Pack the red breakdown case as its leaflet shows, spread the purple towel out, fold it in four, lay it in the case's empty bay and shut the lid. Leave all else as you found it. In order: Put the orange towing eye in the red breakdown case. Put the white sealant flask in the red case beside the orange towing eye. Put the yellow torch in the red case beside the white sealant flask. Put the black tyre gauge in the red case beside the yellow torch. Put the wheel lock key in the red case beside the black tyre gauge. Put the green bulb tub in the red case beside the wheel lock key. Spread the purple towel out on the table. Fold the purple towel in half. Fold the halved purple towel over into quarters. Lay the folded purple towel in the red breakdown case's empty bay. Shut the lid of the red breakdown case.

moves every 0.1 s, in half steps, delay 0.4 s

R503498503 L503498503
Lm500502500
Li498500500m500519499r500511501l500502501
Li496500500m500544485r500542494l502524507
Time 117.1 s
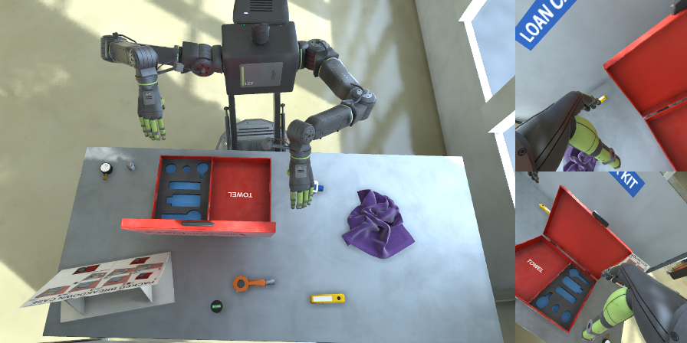C567 R425763409500600499507499400096t515488623i521606624m504606625r487607622l472604602e377755480 L535779354500600500492500600096t515512623i521394624m504394625r487393622l472396602e591755423

Li495500500m502555462r502564467l506554496
Lm502542456r503552448l507561468
Li498500500m502518468r502524456l504538454
Ll502512463
Lm500501494r500500495l500500483
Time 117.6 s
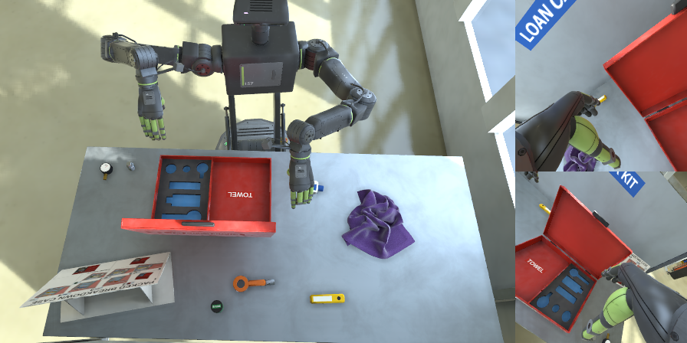C567 R425763409500600499507499400096t515488623i521606624m504606625r487607622l472604602e377755480 L535779354500600501492499600086t515512623i518395624m504427618r487422620l473410608e591755423

Lm500500496r500499495l501500494
L501498502r500499496
L497500503502500506500
L491504505503498512500
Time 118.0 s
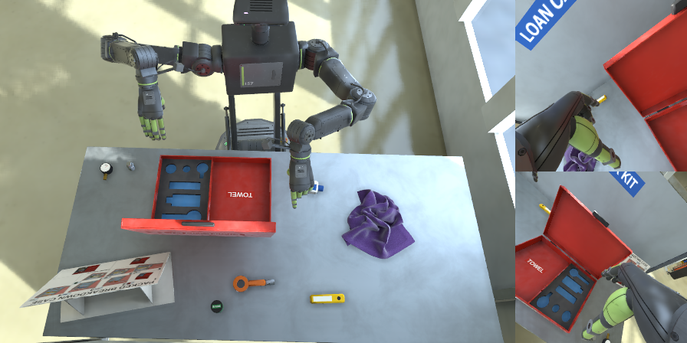C567 R425763409500600499507499400096t515488623i521606624m504606625r487607622l472604602e377755480 L535779354500600501492499600072t515512623i516395624m506456578r490460571l478461563e591755423

L488510508506494519500e507504502
L480512510508492529500e511508503
L475512514511492536500e513514501
L469514515515488544500e515518502
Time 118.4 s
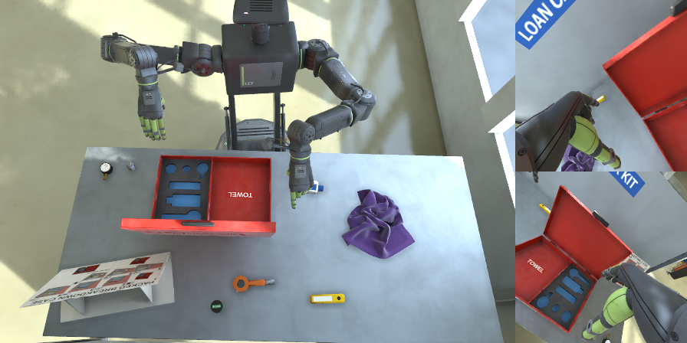C567 R425763409500600499507499400096t515488623i521606624m504606625r487607622l472604602e377755480 L534779355497600501492498600072t515512623i516395624m506456575r490460567l479461559e591755423

L465510516521484550500e518518505
L460504520525482557500e518522503
L458496520531478564500e520526505
L461490522538472568500e526526509
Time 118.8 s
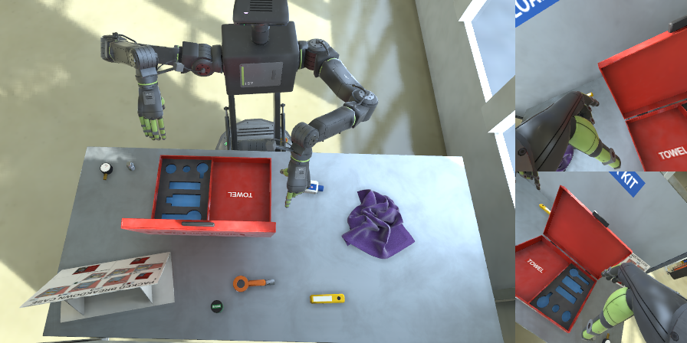C567 R425763409500600499507499400096t515488623i521606624m504606625r487607622l472604602e377755480 L528782357474596508487489599072t515512623i516395624m506456575r490460567l479461559e594757423

L466478518544468573500e526528509
L473466514551464577500e526532509
L482458509559462581500e529532513
L494450502568460584500e529532514
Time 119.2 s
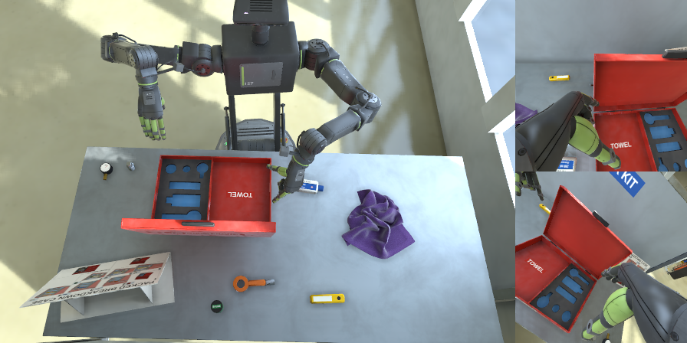C567 R425763409500600499507499400096t515488623i521606624m504606625r487607622l472604602e377755480 L517782361433572519483461590072t515512623i516395624m506456575r490460567l479461559e598762424

L512446490576460584500e530534518
L529444479583458586500e531534520
L547448468590460588500e531536522
L563456459595462591500e529536523
